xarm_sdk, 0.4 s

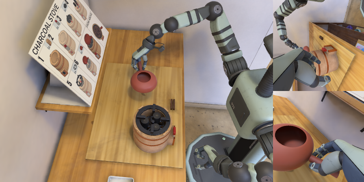R 542 -281 167, -3 33 -94, 100 6 -1, 14, tips 12 24 104, 20 52 106, 5 50 104, -9 36 46. L 409 231 191, 60 -14 -78, 23 97 0, 25, tips 12 -14 104, 13 -65 105, 5 -37 62, -9 -34 56. Base. Camera 694 575 1128, -9 -60 -80, -99 15 0
right.set_servo_cartesian([541.8, -280.9, 167.0, -179.5, -19.3, 93.6])
right.set_gripper_position(151)
right.move_thumb(12.2, 24.3, 104.2)
right.move_index(20.3, 52.1, 105.5)
right.move_middle(5.2, 50.5, 104.5)
right.move_ring(-9.1, 36.1, 46.4)
left.set_servo_cartesian([409.3, 230.9, 191.5, 179.7, 38.3, 166.5])
left.set_gripper_position(260)
left.move_thumb(12.2, -13.9, 104.4)
left.move_index(12.5, -65.4, 105.0)
left.move_middle(5.5, -36.9, 62.4)
left.move_ring(-8.7, -33.8, 55.6)
base.move(0.0, 0.0, 0.0)

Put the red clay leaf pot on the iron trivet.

right.set_servo_cartesian([525.3, -206.6, 229.5, -179.8, -19.3, 79.9])
right.set_gripper_position(3)
right.move_thumb(16.0, 48.8, 94.2)
right.move_index(17.9, 38.1, 100.5)
right.move_middle(4.8, 43.0, 101.1)
right.move_ring(-9.1, 36.0, 46.7)
left.set_servo_cartesian([409.4, 231.4, 191.3, 179.7, 38.3, 166.5])
left.set_gripper_position(257)
left.move_thumb(12.3, -14.4, 104.4)
left.move_index(12.5, -65.6, 105.0)
left.move_middle(5.5, -36.9, 62.5)
left.move_ring(-8.7, -33.8, 55.0)
base.move(-0.1, 0.0, 0.0)
